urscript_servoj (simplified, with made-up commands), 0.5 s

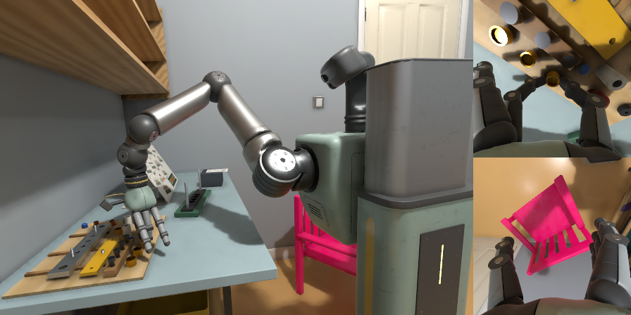R joints -18 141 18 96 -74 46 30, 485 -429 134, 0 0 -100, 0 100 0, 126, tips 0 -75 145, 23 74 147, 0 74 147, -23 74 147. L joints 138 11 88 122 52 37 -31, 182 590 30, -6 -3 -100, 90 43 -6, 19, tips 0 20 145, 23 -94 136, 0 -16 146, -23 -94 136. Torso joints 444. Base. Camera -491 492 338, 95 -26 -15, -27 -96 -6
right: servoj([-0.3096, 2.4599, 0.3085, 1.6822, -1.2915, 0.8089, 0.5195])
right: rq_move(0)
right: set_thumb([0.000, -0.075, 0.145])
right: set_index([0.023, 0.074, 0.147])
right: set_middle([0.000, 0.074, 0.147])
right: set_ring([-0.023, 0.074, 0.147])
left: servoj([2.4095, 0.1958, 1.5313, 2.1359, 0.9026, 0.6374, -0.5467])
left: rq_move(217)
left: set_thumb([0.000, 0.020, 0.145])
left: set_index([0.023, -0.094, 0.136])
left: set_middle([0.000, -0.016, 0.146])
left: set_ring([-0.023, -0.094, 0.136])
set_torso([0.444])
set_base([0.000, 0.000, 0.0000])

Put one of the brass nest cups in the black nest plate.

left: servoj([2.4709, 0.0594, 1.5451, 2.1063, 0.9421, 0.7752, -0.3275])
left: rq_move(247)
left: set_thumb([0.000, 0.017, 0.144])
left: set_index([0.023, -0.087, 0.140])
left: set_middle([0.000, -0.011, 0.145])
left: set_ring([-0.023, -0.092, 0.138])
